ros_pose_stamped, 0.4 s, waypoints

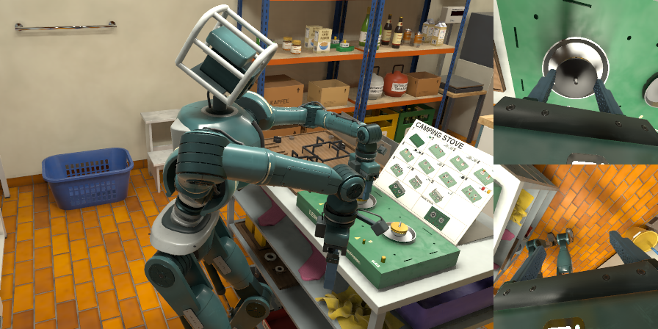R 389 -304 1036, 0 0 -100, 0 -100 0, 110. L 448 260 926, 0 0 -100, 59 -81 0, 66. Base. Camera 375 -1093 1662, -21 87 -45, 97 25 4
right_pose: {position: {x: 0.3886, y: -0.3040, z: 1.0361}, orientation: {x: -1.000, y: 0.000, z: 0.000, w: 0.000}}
right_gripper: {position: 0.1100}
left_pose: {position: {x: 0.4484, y: 0.2597, z: 0.9257}, orientation: {x: 0.951, y: 0.309, z: 0.001, w: 0.001}}
left_gripper: {position: 0.0657}
base: {forward: 0.0000, left: 0.0000, turn_left: 0.000}

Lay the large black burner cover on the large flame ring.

right_pose: {position: {x: 0.3888, y: -0.3040, z: 1.0361}, orientation: {x: -1.000, y: 0.000, z: 0.000, w: 0.000}}
left_pose: {position: {x: 0.4484, y: 0.2597, z: 0.9244}, orientation: {x: 0.951, y: 0.309, z: 0.001, w: 0.001}}
left_gripper: {position: 0.0767}
base: {forward: -0.0001, left: 0.0001, turn_left: 0.000}
